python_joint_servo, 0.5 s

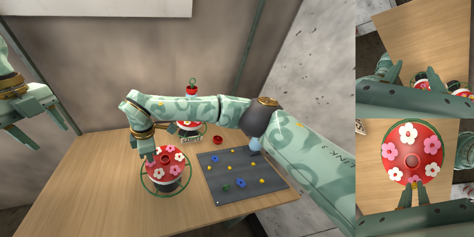R joints 98 -5 -89 84 -126 110 -55, 413 100 171, 0 1 -100, -95 -31 0, 14. L joints 129 72 -95 119 -120 134 -109, 379 340 316, 1 0 -100, 95 -32 1, 60. Torso joints 321. Base. Head 0 38. Camera 159 0 542, 79 0 -61, 0 -100 0
right.servo_j([1.709, -0.079, -1.556, 1.468, -2.191, 1.923, -0.958])
right.gripper.move(0.014)
left.servo_j([2.244, 1.255, -1.664, 2.071, -2.091, 2.340, -1.902])
left.gripper.move(0.060)
torso.move(0.321)
base.move(0.000, 0.000, 0.000)
head.move(0.000, 0.661)

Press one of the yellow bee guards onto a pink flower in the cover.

right.servo_j([1.661, -0.086, -1.559, 1.462, -2.237, 1.918, -0.954])
right.gripper.move(0.000)
head.move(-0.003, 0.661)
